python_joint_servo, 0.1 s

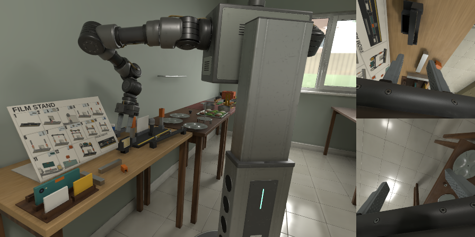R joints 115 30 -116 99 -75 20 156, 544 -250 369, 0 0 -100, 0 100 0, 110. L joints 77 83 -118 126 -76 -22 -81, 187 527 136, -27 18 -95, -57 -82 1, 46. Torso joints 859. Camera -754 397 417, 96 -14 -23, -13 -99 4
right.servo_j([2.014, 0.523, -2.016, 1.723, -1.302, 0.345, 2.731])
right.gripper.move(0.110)
left.servo_j([1.338, 1.440, -2.057, 2.195, -1.324, -0.382, -1.406])
left.gripper.move(0.046)
torso.move(0.859)

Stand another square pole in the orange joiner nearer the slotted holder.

right.servo_j([2.013, 0.522, -2.017, 1.721, -1.302, 0.345, 2.730])
left.servo_j([1.290, 1.407, -2.210, 2.168, -1.236, -0.474, -1.402])
